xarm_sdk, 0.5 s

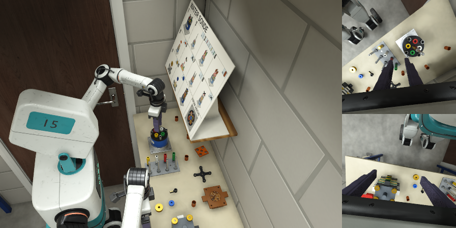R 295 -195 262, 0 0 -100, 0 100 0, 128. L 448 242 237, 0 1 -100, 48 88 1, 34. Base. Camera 280 -642 1254, 18 67 -72, 97 -25 1
right.set_servo_cartesian([295.1, -194.8, 261.9, 180.0, 0.0, -180.0])
right.set_gripper_position(850)
left.set_servo_cartesian([448.0, 242.1, 237.1, 179.7, 0.0, 151.2])
left.set_gripper_position(224)
base.move(0.0, 0.0, 0.0)

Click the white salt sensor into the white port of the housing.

right.set_servo_cartesian([295.0, -194.8, 262.0, 179.9, 0.0, -180.0])
left.set_servo_cartesian([423.4, 181.1, 142.5, 180.1, -0.1, 143.2])
